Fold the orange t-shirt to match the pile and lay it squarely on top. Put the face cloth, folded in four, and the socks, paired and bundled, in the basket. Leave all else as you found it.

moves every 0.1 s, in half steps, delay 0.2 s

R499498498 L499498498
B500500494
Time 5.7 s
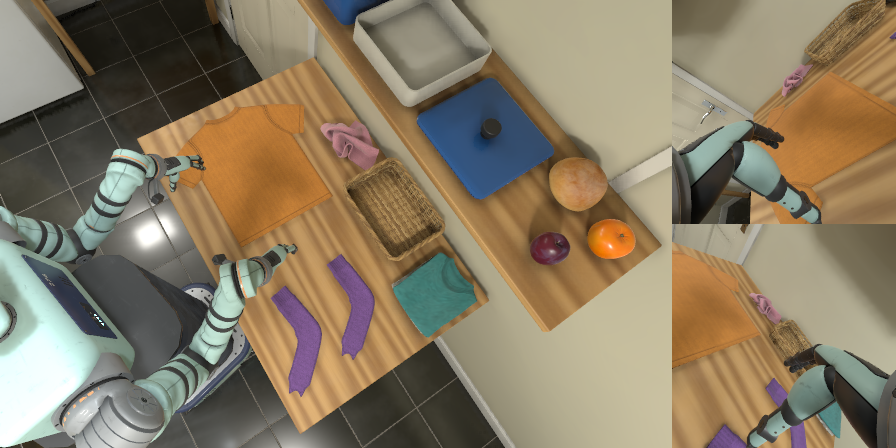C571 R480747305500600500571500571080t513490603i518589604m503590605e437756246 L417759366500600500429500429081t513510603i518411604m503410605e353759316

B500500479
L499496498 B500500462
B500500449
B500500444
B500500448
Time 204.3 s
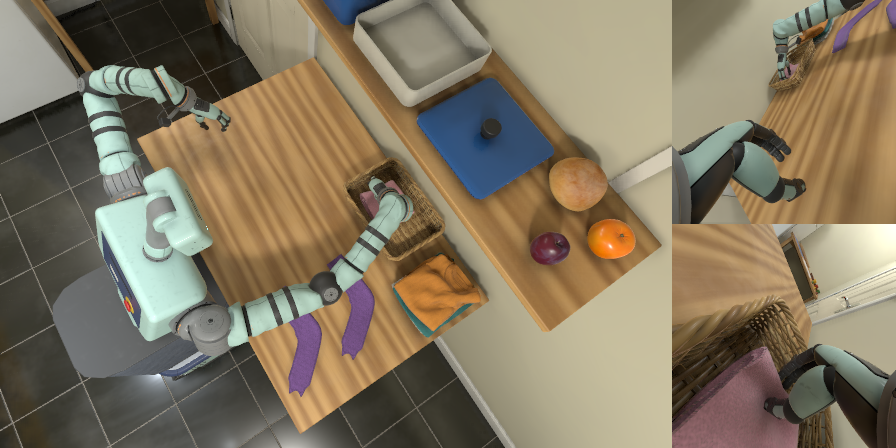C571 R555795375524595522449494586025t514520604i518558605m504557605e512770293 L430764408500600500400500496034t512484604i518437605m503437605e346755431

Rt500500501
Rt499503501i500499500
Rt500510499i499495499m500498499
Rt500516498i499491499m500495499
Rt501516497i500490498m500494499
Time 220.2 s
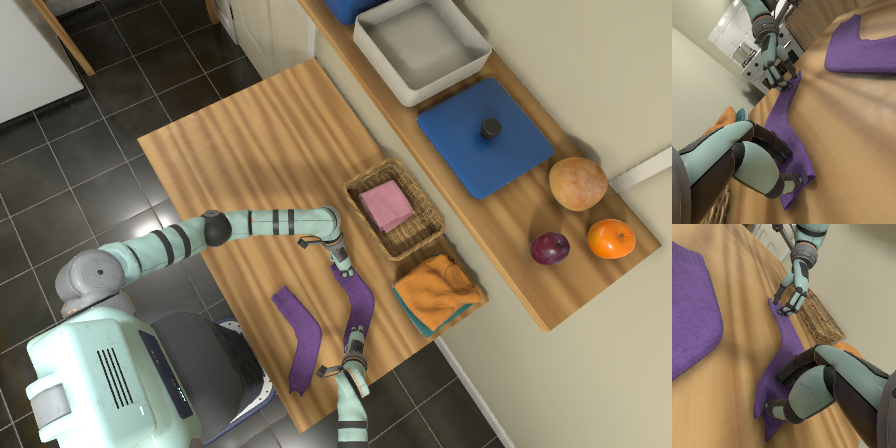C571 R534801261502600506530493595020t513525603i517555604m504560605e521741165 L525800313505600495438507578023t513477604i518442605m503442605e439751327

R500500503t502511496i499490497m500495499 L499502496t501481494i499513496m500507497
R500502503m500497500 L499502496t502473489i499518494m500510496
R501500504t502512495i499487496m500496500 L499500496t502479490m500509497
R500500503t501510496i499488496 L499498496t502485493i500511496
R498500504t502513494i499486495m500495499 L499498496t502485493i500513495m500504499
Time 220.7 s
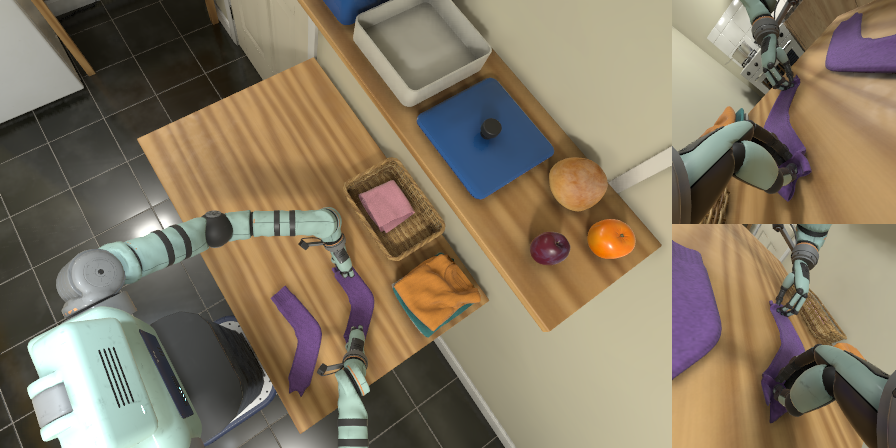C571 R534801262502600507530493595000t514538600i518548603m504549602e521742166 L526801313504600495438507578001t514464600i517452603m503449603e440751327

R498502504t502512495i499487495 L502500496m500504499
R498502504t503516493i499485494m500495499 L502502496t502484492i499514494m500505499
R498502504 L500504497t502483492i499515494
R498502504t502517491i496486494m501494498 L500502497m501505499
R500502503t502518491i493489495m501493497 L500502497i499516494
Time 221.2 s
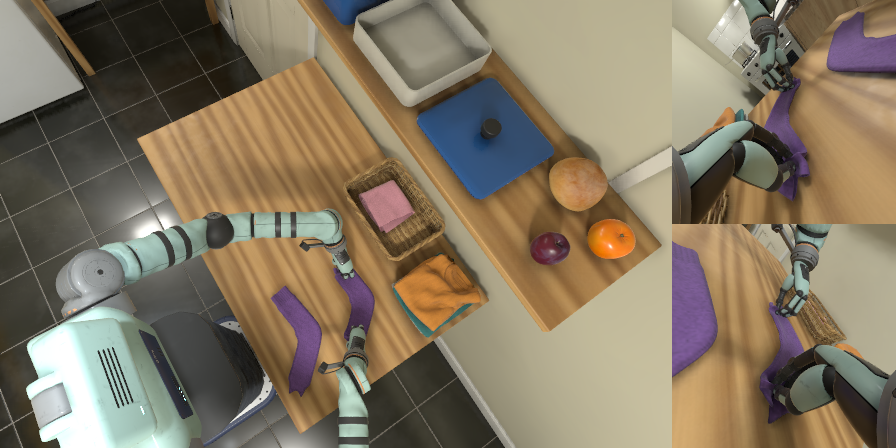C571 R535801263503600507530493595000t514538601i521545604m503547603e521742167 L527801312505600494438507578000t514462600i518452604m503453602e441751326

R500502503i495487494 L500502497t501482491m501505498
Ri499485493
R500504500i501484492m500491496 Lt500480490m500505498
Rt506519490 Lm500506498
hold
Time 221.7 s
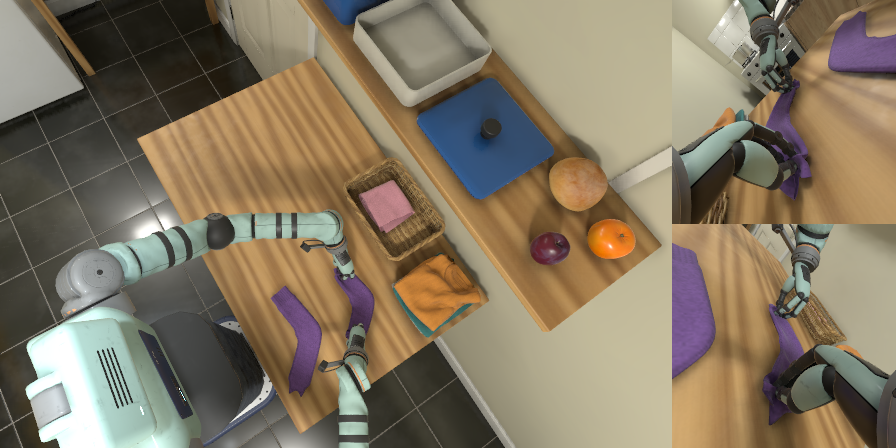C571 R535801264503600507530492595000t510540601i518543604m504547604e521742168 L527801311505600494438508578000t516463601i524455604m504455603e441751325

L497504500i493514494
Lt500480489m500506497
R500502497
Rm502491496 Lt500479489m500506497
hold
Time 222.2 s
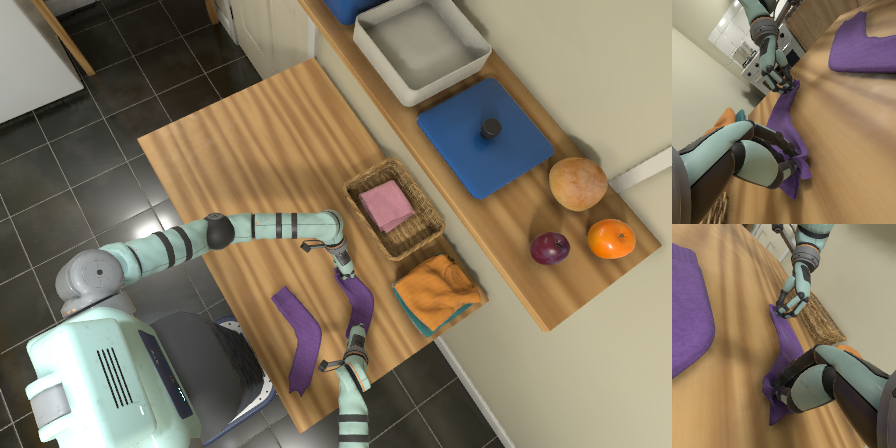C571 R535801264503600507530492595000t510539601i517542604m502548604e521742168 L527801311505600494438508578000t516463602i524456604m504456603e441751325

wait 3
Li492514493
hold
R497502500 L497502500
R496484498 L494486499
R493460498498500501500 L493462498501500502500t501479489
R488446494 L488446494
R482444491497498503500 L481444489501498502500m500506497
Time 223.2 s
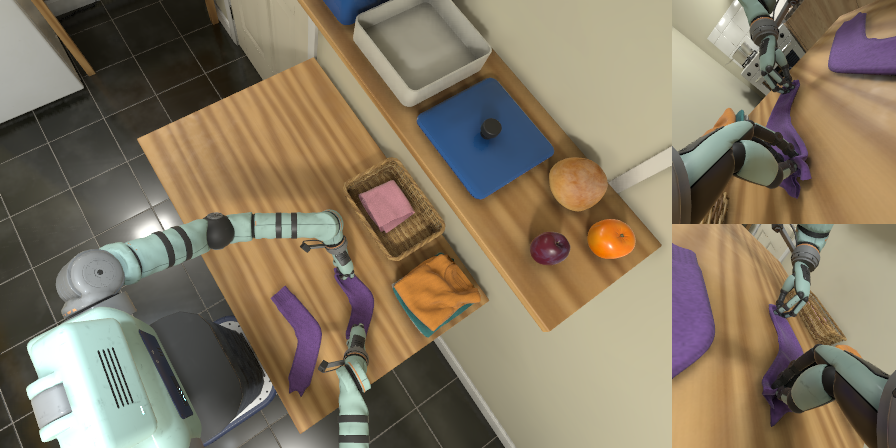C571 R535800264503600507530493595000t509540601i517542603m504548605e521741167 L527800311505600494438507578000t516462602i524455604m504456603e441751326

R475450484 L473450486501496502500i493515493
R469456481496498501500 L467456481501496502500
R464464478496496501500 L460464476503498503500t502479489i495517492
R463470476 L459470474503498503500i499520490m501506497
R460476476497496503500m500489495 L456478471i501522490
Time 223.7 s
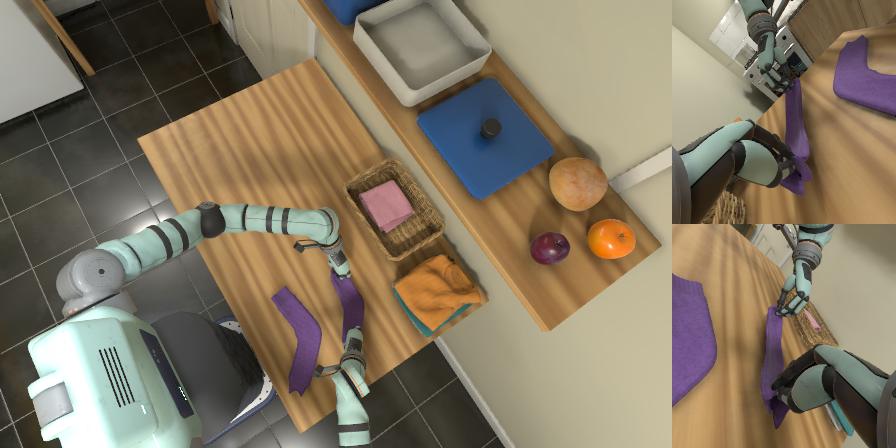C571 R530787261502600504529495596000t508540601i517541603m504548605e524733163 L522787308503600496436505577000t513461602i517452606m503457603e435750333

R459482474496496501500 L453482471501498502500t502479488m501507497
R457486473496496501500 L452486472503496503500
R457488473 L452490472501496504500
R457492473497498503500i499487493 L452492472501498504500
R457494473496496501500 L452494472
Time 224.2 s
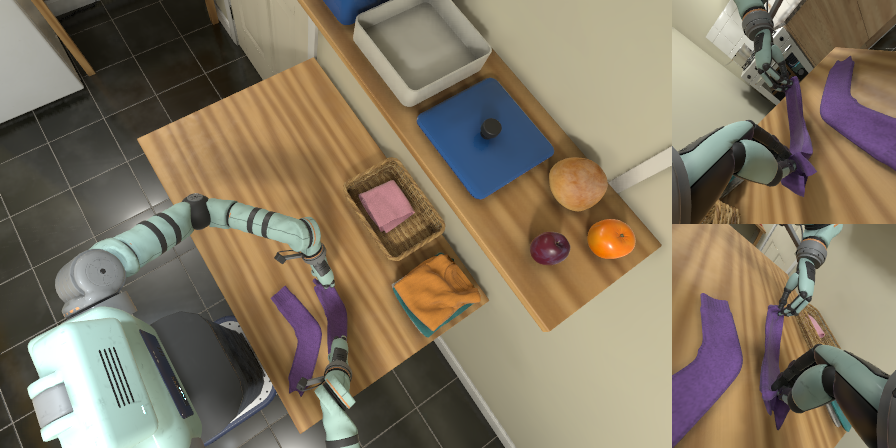C571 R519781254501600502526498597000t508541600i517541603m502549606e523729158 L510781300502600499434502575000t515461602i517451606m504457604e427751339

R471496483 L467494481501498502500
hold
R497498500
hold
hold
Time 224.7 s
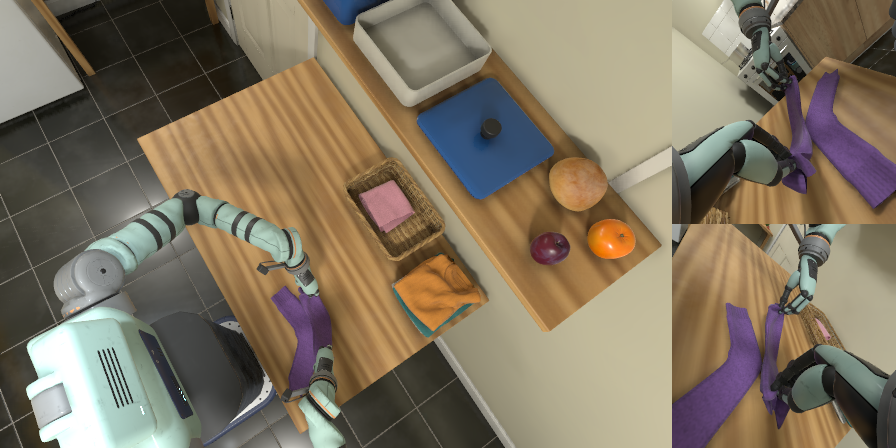C571 R511780248500600500524500597000t508541600i518540603m502549606e521727154 L500780294500600501432499574000t515460602i516451606m504457604e421752341

Lt501480489
hold
hold
L497498500
hold
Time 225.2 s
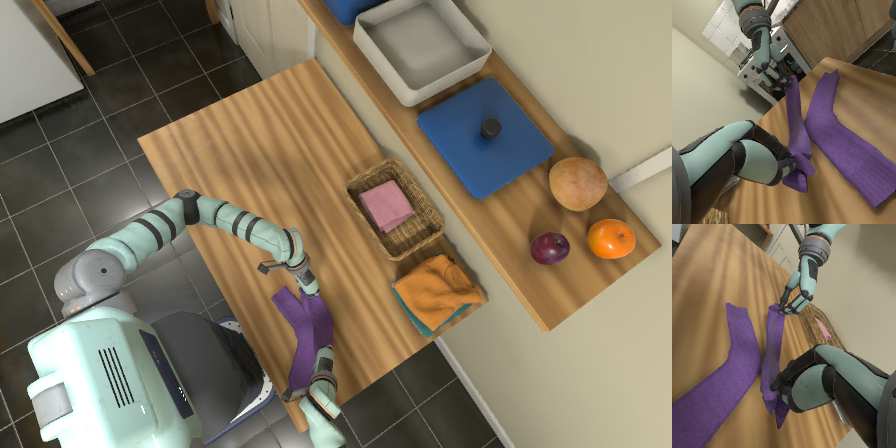C571 R511780248500600500524500597000t508541600i518540603m502549606e521727154 L501780294500600501432499574000t516460602i516451606m504458604e422752341

hold
hold
hold
R487496493497500503500 L487496493501502502500
R474494487494500502500 L476494486504502505500
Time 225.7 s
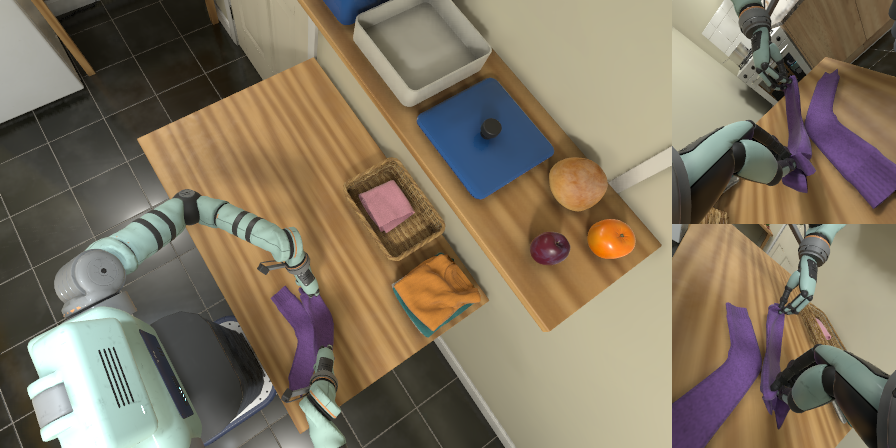C571 R512780248500600500524500597000t508541600i518540603m502549606e521727154 L500780294500600501432499574000t516459602i516451606m504458604e421752341

R471494483491500502500 L471494483505500506500
R471498483490500503500 L472496481508500507500
R474506487485500504500 L476506483510500510500
R478516489483500504500 L482514487512500511500
R482520491485500504500 L483520488510500510500
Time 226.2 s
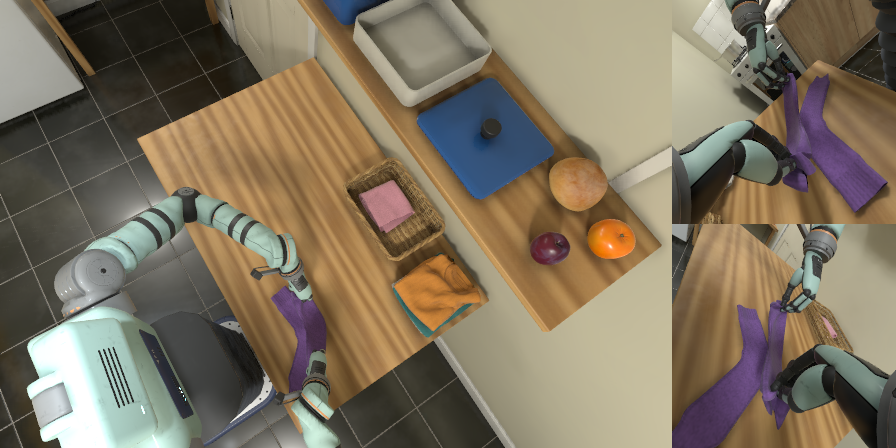C571 R505780244498600492524508597000t508541600i518540603m502549606e522726155 L494780291495600506433492574000t516459602i516451606m504458604e422750343

R484524493487500503500 L484524490509500508500
R485526494490500503500 L485526491509500508500i500523489m500506497
R487526493491500502500 L485526491508500507500e503514487
R487526493493500501500 L488526492504500505500
R488526494496500501500 L489528493503502503500
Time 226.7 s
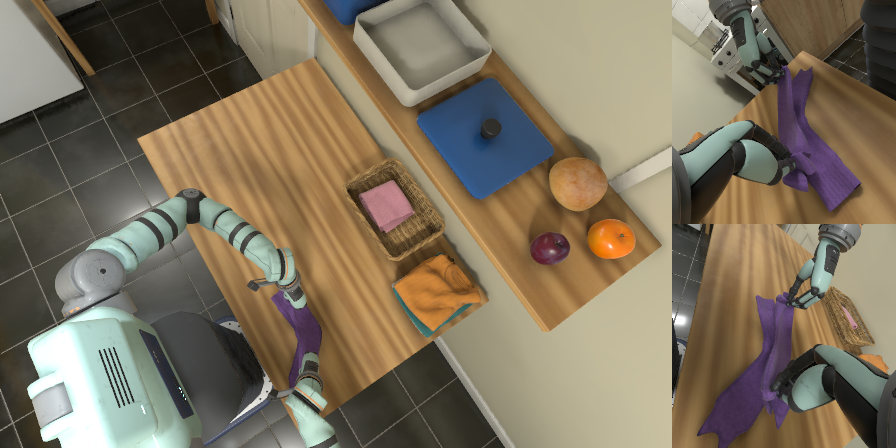C571 R501786242495598481523520595000t508541600i518540603m502549606e523729159 L490786288487598515434480573000t516459602i517451606m504458604e424750341

R489526496 L489528493
R489528496502500499500 L489526493499500498500
R489528493504500499500 L491528495497500497500
R491526495504500499500 L491526495497500497500
R495514497 L493514495
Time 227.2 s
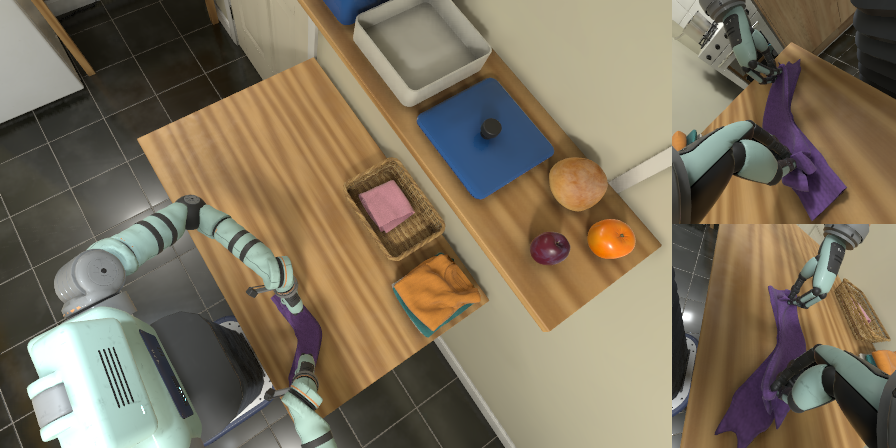C571 R499795240494597478523523595000t508541600i518540603m502549606e521735159 L488795286484597517435477572000t516459602i517451606m504458604e422755339

R497502500502500499500 L497502500499500498500
L498500501
hold
R497498500
hold
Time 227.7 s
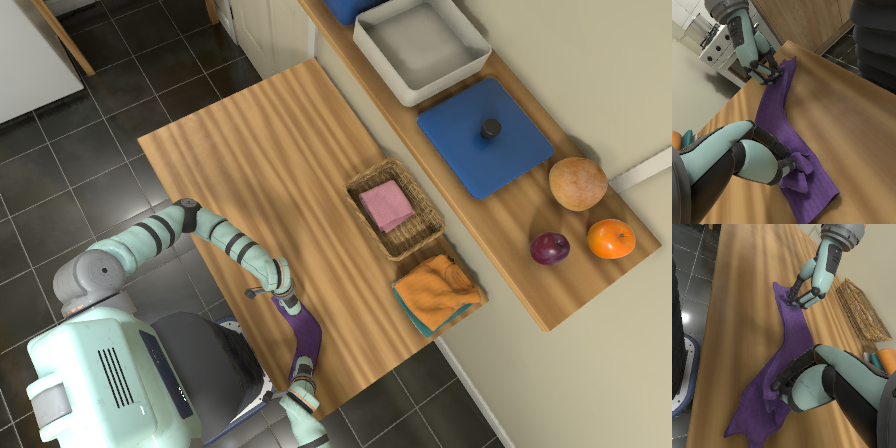C571 R498799240495598480523521595000t508541600i518540603m502549606e519738158 L487799286486598515435479573000t516459602i517451606m504458604e419758338

R497498497502500499500t507516492i498490495 L497496500499500498500t500483490i499521490m500505497
R497498497506500498500t506506498i499497499m501493497 L495496504495498494500t499493496i500513494m499501499
R496498495510500497500t505492503i499507502m501500499 L494498505494498492500t497508502i500502498m499493501
R497498493512500496500t505487504i499511502m501502499 L491498505492500491500t496512503i499498499m499491502
R497498490510500497500t506484504i499513502m501503499 L492498506491500492500t496515503i499498499m500489502
